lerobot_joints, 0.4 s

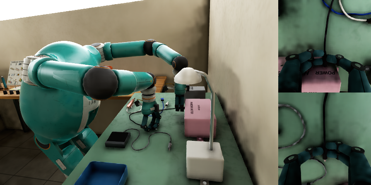R joints 101 48 -86 108 84 -76 16, 439 -68 -2, 0 0 -100, 39 92 0, 5, tips 0 -11 127, 12 10 130, -12 11 130. L joints 107 41 -87 76 96 -78 -35, 564 72 36, -2 0 -100, 5 100 0, 4, tips 0 11 128, 12 -9 130, -12 -9 130. Torso joints 421. Base. Camera 608 -782 434, -27 91 -32, 96 25 -9
{"right_j1.pos": 100.7, "right_j2.pos": 47.6, "right_j3.pos": -85.7, "right_j4.pos": 107.9, "right_j5.pos": 83.7, "right_j6.pos": -75.9, "right_j7.pos": 16.3, "right_grip.pos": 4, "right_thumb_x.pos": 0.0, "right_thumb_y.pos": -11.2, "right_thumb_z.pos": 126.6, "right_index_x.pos": 11.5, "right_index_y.pos": 9.9, "right_index_z.pos": 129.6, "right_middle_x.pos": -11.5, "right_middle_y.pos": 11.0, "right_middle_z.pos": 129.8, "left_j1.pos": 107.4, "left_j2.pos": 40.6, "left_j3.pos": -86.6, "left_j4.pos": 76.3, "left_j5.pos": 95.9, "left_j6.pos": -78.2, "left_j7.pos": -34.8, "left_grip.pos": 3, "left_thumb_x.pos": 0.0, "left_thumb_y.pos": 11.5, "left_thumb_z.pos": 128.0, "left_index_x.pos": 11.5, "left_index_y.pos": -9.0, "left_index_z.pos": 129.9, "left_middle_x.pos": -11.5, "left_middle_y.pos": -9.4, "left_middle_z.pos": 130.2, "t1.pos": 421.1, "forward.pos": 0.0, "left.pos": 0.0, "turn_left.pos": 0.0}

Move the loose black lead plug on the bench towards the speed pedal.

{"right_j1.pos": 101.1, "right_j2.pos": 47.7, "right_j3.pos": -85.4, "right_j4.pos": 109.3, "right_j5.pos": 83.9, "right_j6.pos": -76.4, "right_j7.pos": 18.0, "right_grip.pos": 0, "right_thumb_x.pos": 0.0, "right_thumb_y.pos": 4.9, "right_thumb_z.pos": 116.8, "right_index_x.pos": 11.5, "right_index_y.pos": -4.8, "right_index_z.pos": 121.2, "right_middle_x.pos": -11.5, "right_middle_y.pos": -4.5, "right_middle_z.pos": 121.0, "left_j1.pos": 107.4, "left_j2.pos": 40.5, "left_j3.pos": -86.6, "left_j4.pos": 76.1, "left_j5.pos": 96.0, "left_j6.pos": -78.2, "left_j7.pos": -34.9, "left_grip.pos": 0, "left_thumb_x.pos": 0.0, "left_thumb_y.pos": 11.5, "left_thumb_z.pos": 126.0, "left_index_x.pos": 11.5, "left_index_y.pos": -11.5, "left_index_z.pos": 127.8, "left_middle_x.pos": -11.5, "left_middle_y.pos": -10.9, "left_middle_z.pos": 128.2, "t1.pos": 421.1, "forward.pos": 0.1, "left.pos": 0.0, "turn_left.pos": 0.0}
